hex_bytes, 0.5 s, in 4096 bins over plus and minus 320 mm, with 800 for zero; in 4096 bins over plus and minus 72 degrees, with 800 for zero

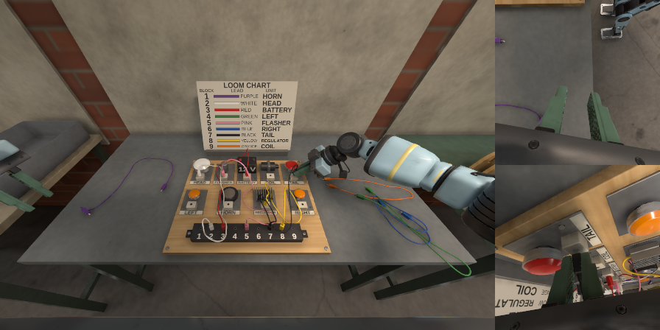R 200 478 447, -61 77 18, -27 1 -96, 11. L -469 310 207, 29 96 -6, -26 1 -97, 28. Base. Head 0 45. Camera 544, 0 70 71, 100 0 0

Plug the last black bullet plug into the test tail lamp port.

81980081E800800800FFA800800800800800800BF6800800800800800
